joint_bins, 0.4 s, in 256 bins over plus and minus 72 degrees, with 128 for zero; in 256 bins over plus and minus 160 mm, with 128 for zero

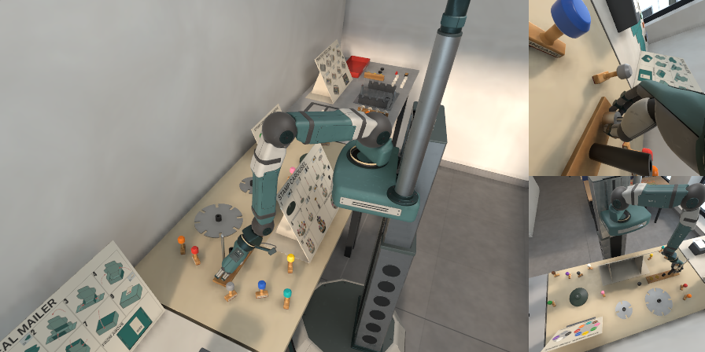R joints -41 71 108 -43 -40, 456 335 30, 43 -14 -89, 31 95 0, 22, tips 16 28 124, 24 64 125, 6 65 126. Torso joints 796. Base. Camera 59 1140 1139, 24 -76 -61, -95 -31 1

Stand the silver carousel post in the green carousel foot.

128 116 137 132 128 19 127 131 126 128 126 127 128 127 127 128 128 128 128
